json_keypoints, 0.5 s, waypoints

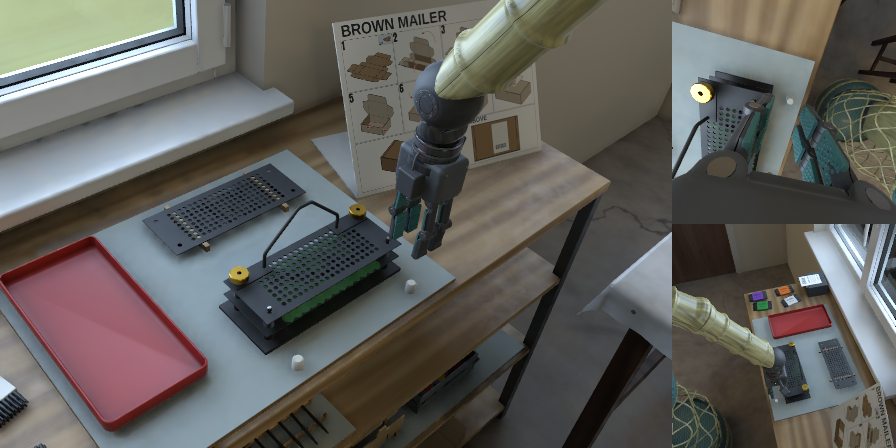R 566 -321 119, 1 0 -100, -96 27 0, 36. Base. Camera 283 406 798, 37 -65 -66, -82 -57 9
{"arm": {"points": [565.7, -321.1, 239.5, 593.2, -328.2, 119.6, 539.4, -313.0, 119.4]}, "base": [0.0, 0.0, 0.000]}

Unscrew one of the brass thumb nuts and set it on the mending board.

{"arm": {"points": [651.9, -338.6, 279.3, 674.7, -353.5, 159.2, 628.8, -321.6, 159.5]}, "base": [-0.1, 0.0, 0.000]}
